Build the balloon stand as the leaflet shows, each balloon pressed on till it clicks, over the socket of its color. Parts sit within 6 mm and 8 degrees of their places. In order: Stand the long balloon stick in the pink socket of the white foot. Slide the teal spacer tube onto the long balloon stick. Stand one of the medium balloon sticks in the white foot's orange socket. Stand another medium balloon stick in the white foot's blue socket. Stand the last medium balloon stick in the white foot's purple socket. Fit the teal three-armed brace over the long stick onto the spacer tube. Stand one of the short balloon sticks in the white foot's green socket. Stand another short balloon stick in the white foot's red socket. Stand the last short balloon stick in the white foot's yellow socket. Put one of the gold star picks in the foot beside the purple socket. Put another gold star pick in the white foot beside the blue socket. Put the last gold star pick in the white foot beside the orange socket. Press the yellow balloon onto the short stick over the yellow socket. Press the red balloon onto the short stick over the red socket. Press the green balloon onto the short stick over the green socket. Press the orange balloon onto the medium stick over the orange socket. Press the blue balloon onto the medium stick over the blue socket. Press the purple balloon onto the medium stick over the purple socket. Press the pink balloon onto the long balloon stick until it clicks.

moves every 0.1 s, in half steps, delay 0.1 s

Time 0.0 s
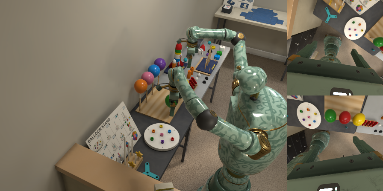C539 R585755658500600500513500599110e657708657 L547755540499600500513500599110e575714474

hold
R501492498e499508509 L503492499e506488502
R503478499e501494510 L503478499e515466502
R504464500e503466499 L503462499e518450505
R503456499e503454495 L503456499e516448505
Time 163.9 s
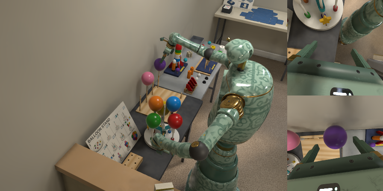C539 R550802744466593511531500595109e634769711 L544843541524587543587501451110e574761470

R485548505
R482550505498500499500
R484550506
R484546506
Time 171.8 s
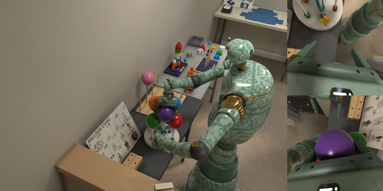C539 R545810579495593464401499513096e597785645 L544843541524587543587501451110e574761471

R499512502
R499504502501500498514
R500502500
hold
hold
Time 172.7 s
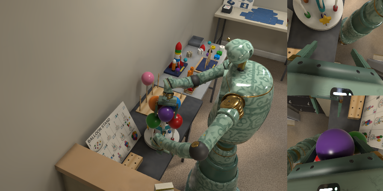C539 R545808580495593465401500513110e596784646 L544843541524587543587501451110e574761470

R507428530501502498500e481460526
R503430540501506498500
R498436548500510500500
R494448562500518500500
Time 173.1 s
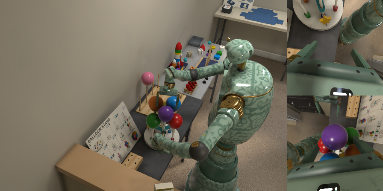C539 R546794586495594465401500515110e592775653 L544843541524587543587501451110e574761470

R491460577498526499500
R488474590497532501500e516490567
R484488596497536501500e525500565
R483498601497538501500e530506564
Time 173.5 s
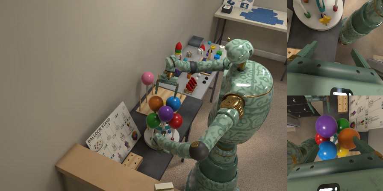C539 R543783604487593466406499534110e593770667 L544843541524587543587501451110e574761470

R483504601497538501500e532508561
R482510602497540501500e534510555
R482514600499538502500e535512549
R481516601499538502500e536514544
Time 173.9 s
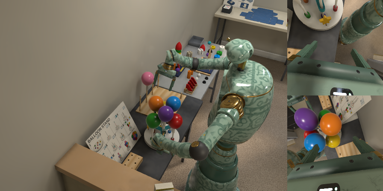C539 R539784627477592469421500561110e601772681 L544843541524587543587501451110e574761471

R482518602499538502500e535516539
R481520601499538502500e533516533
R482524600499538502500e532516528
R482524600499538502500e531516522
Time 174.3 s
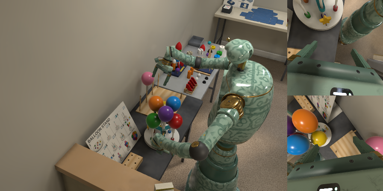C539 R535788650468592477442500581110e609775690 L544843541524587543587501451110e574761470

R481526601500538504500
R479530600500538504500
R478530598501538503500
R478532595501536503500
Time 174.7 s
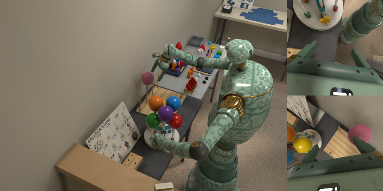C539 R531795672461591486468500595110e615778694 L544843541524587543587501451110e574761470

R479532586501532503500
R485526569501526503500
R490518546501518503500
R495510523501510503500
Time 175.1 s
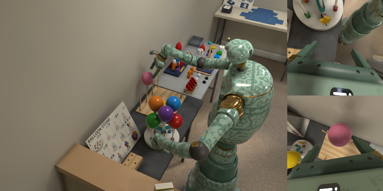C539 R527802691458590496492500600110e617779696 L544843541524587543587501451110e574761470

R498502506
hold
hold
hold
hold
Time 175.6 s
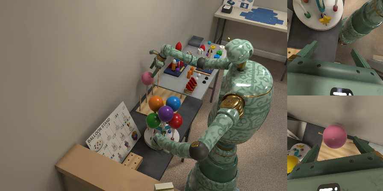C539 R526803694456590498496500600110e617780696 L544843541524587543587501451110e574761470

hold
R499498497
hold
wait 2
R493518500498500499500
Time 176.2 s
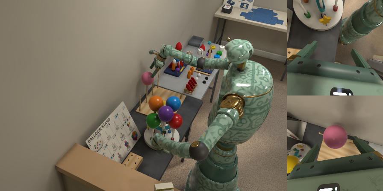C539 R526803694456590498496500600110e617780695 L544843541524587543587501451110e574761470

R486536500
R481546500
R477548499501500498500
R477546499
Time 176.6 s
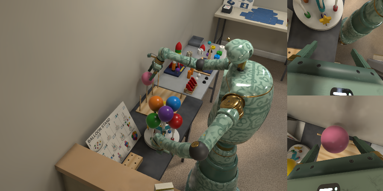C539 R523810694457590498496501600110e616781693 L544843541524587543587501451110e574761470

R478542500
R484534499
R488524500
R494512498
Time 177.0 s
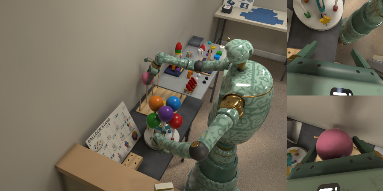C539 R518820694458591498496501600110e612782689 L544843541524587543587501451110e574761470

R498502499499500502460
R502500501500500500460
R502500501500500500460
R502500501500500500490
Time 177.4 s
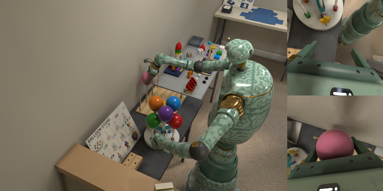C539 R518821693458591498496501600095e612782688 L544843541524587543587501451110e574761470

R502496501500500500490
R500474500500500500490
R501450498
R504440493
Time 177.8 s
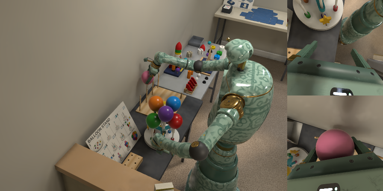C539 R517818694458591497496501600097e612782688 L544843541524587543587501451110e574761470

R506440483
R513438461500502500500
R521436437
R528436416498502499500
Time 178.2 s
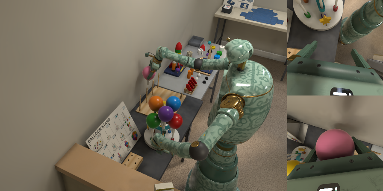C539 R519804687457590498497500600098e611779690 L544843541524587543587501451110e574761470

R532436402498504499500
R532438397
R532440394498504499500
R531444392498504499500
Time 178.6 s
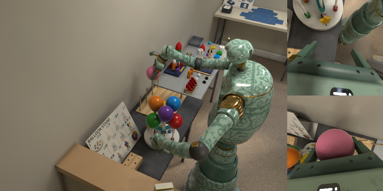C539 R525791669457590500500500600098e609777689 L544843541524587543587501451110e574761470

R532446390499504497500e464462475
R532448390499506497500
R532452390498506499500
R532456390498508499500
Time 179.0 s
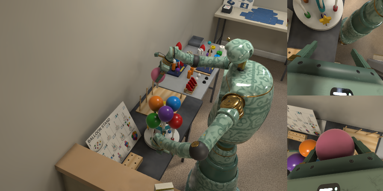C539 R531779646457590502504500600098e601768684 L544843541524587543587501451110e574761471

R533460388501510498500
R532468386500510500500e460432444
R529476391498512499500e463442431
R523492404498514499500
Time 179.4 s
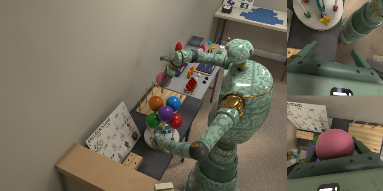C539 R538769618457590506513499599098e592752675 L544843541524587543587501451110e574761471

R519506422500514500500
R514522440500514500500
R510534459498514499500
R504540474497512501500e494520475
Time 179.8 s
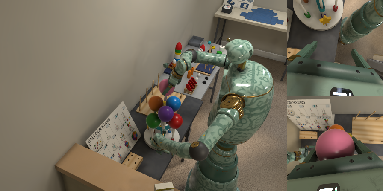C539 R542772602458590512524499597098e587744662 L544843541524587543587501451110e574761470

R500538488499512502500e498528485
R500524496e498514492
Re499504497
R502500501
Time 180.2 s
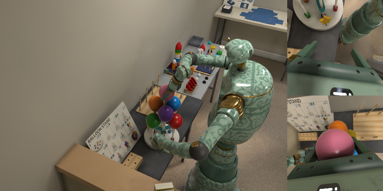C539 R542779599458590514531499595098e586748658 L544843541524587543587501451110e574761471

hold
hold
hold
R500508500
R500518500501502498500
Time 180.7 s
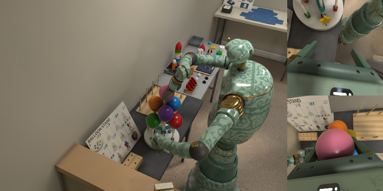C539 R542779599459590514531499595098e586748658 L544843541524587543587501451110e574761470

R500520500
R500518500
hold
R502502501
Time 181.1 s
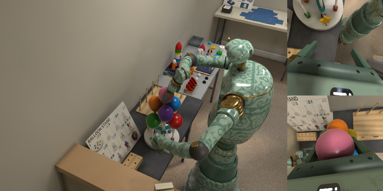C539 R542782599459590515532499595098e587751657 L544843541524587543587501451110e574761470

hold
hold
R500508500
R502518501
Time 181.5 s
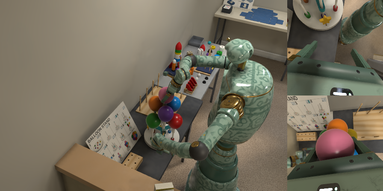C539 R542784599459590515532499595098e587751658 L544843541524587543587501451110e574761470

R502518501
R500516500
R500520500
R500526500e503528499
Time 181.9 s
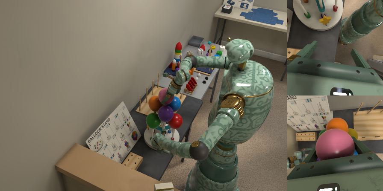C539 R542786599459590515531499595098e587753658 L544843541524587543587501451110e574761471

hold
R499526502
hold
hold
R497514501
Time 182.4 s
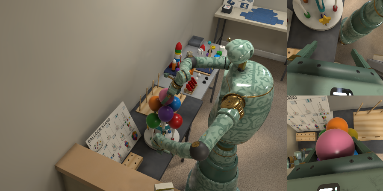C539 R542786599458590515531499595098e587754657 L544843541524587543587501451110e574761470

R497504501499500497512
R499502502
hold
hold
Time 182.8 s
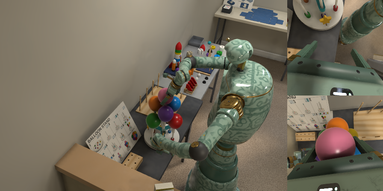C539 R542787599459590515531499595110e587754658 L543843541524587543587501451110e574761470

R503492499
R511474498
R523450493
R533432490
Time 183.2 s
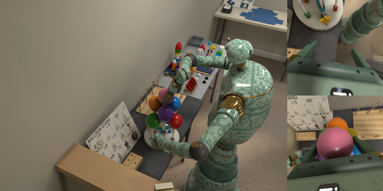C539 R543782599459590515531499595110e587751658 L544843541524587543587501451110e574761470

R534424488e502410497
R524414492e509404496 Le496494502
R514408497e513412494 Le496492502
R507418500e513434491
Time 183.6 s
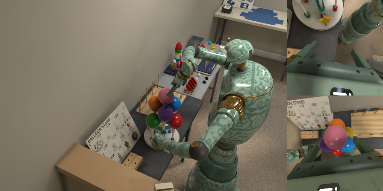C539 R549764596459590515531499595110e587732658 L544843541524587543587501451110e573760470

R503440499
R501468498
R501490498
hold
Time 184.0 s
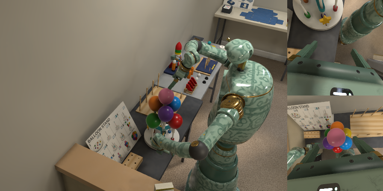C539 R550753596459590514531499595110e590721656 L544843541524587543587501451110e573760471

hold
hold
hold
R501500503
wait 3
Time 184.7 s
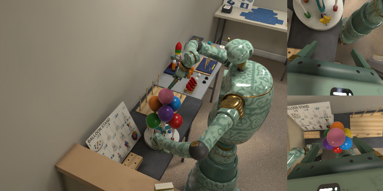C539 R550753596459590514531499595110e590721657 L544843541524587543587501451110e573760471

hold
hold
hold
hold
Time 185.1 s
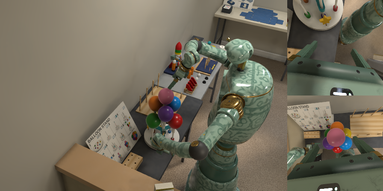C539 R550753596459590514531499595110e590721657 L544843541524587543587501451110e573760471

hold
hold
hold
hold
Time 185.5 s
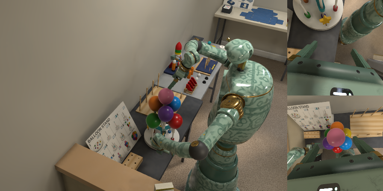C539 R550753596459590514531499595110e590721657 L544843541524587543587501451110e573760471

done
